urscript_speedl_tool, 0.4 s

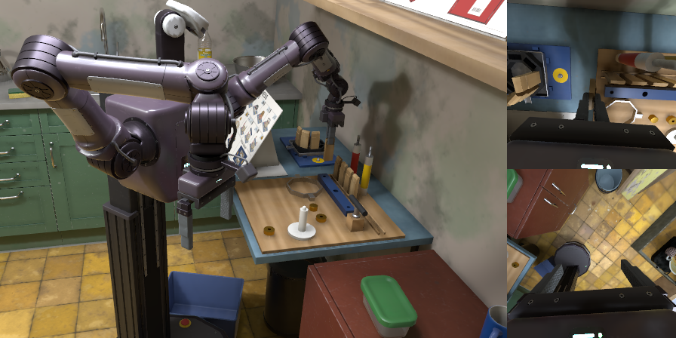R -62 505 741, 0 100 0, -53 0 -85, 110. L 315 695 1613, 0 100 -1, 21 -1 -98, 9. Base. Camera 842, 2 46 89, 100 -5 0

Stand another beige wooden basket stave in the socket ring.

speedl(in_tool([0.000, -0.002, -0.001, 0.00, 0.00, 0.00]), a=5) # right
rq_move(0) # right
speedl(in_tool([0.124, -0.253, -0.018, 0.00, 0.01, -1.11]), a=5) # left
rq_move(255) # left
set_base([0.000, 0.000, 0.000])
